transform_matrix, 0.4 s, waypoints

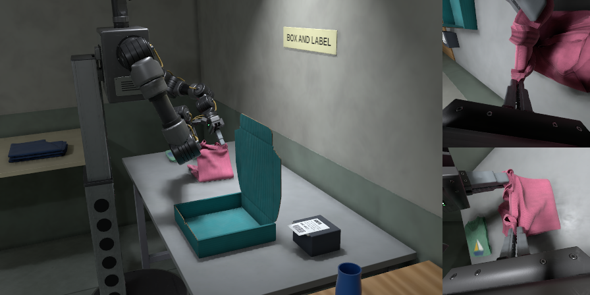R 345 38 155, 44 33 -84, -4 -92 -38, 5. L 463 45 151, 19 -57 -80, 5 82 -57, 4. Base. Camera -120 -1911 781, 27 91 -30, 95 -30 -4
right matrix: 0.897 -0.035 0.440 0.345 -0.197 -0.924 0.328 0.038 0.395 -0.381 -0.836 0.155; gripper: 0.005
left matrix: -0.981 0.051 0.189 0.463 -0.068 0.818 -0.572 0.045 -0.184 -0.573 -0.798 0.151; gripper: 0.004
base: 0.000 0.000 0.000

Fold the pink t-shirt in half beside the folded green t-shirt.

right matrix: 0.892 -0.038 0.451 0.346 -0.205 -0.922 0.328 0.075 0.403 -0.385 -0.830 0.145; gripper: 0.003
left matrix: -0.978 0.048 0.203 0.462 -0.078 0.820 -0.566 0.077 -0.194 -0.570 -0.799 0.141; gripper: 0.002
base: 0.000 0.000 0.001
